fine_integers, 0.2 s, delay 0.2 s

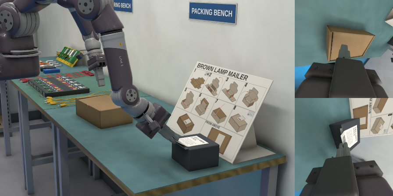R 407 -541 97, 71 -13 -70, 68 -13 72, 2. L 515 114 138, -1 -41 -91, 1 -91 41, 0. Base. Camera -366 -1501 546, 56 79 -25, 82 -57 0
40723,-54072,9664,18828,15624,6670,248,51486,11355,13778,27241,173,-137,0,0,0,0

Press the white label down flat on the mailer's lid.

40447,-54014,9847,19023,15719,6568,0,51559,11259,13776,27260,177,-142,143,6,-11,-3
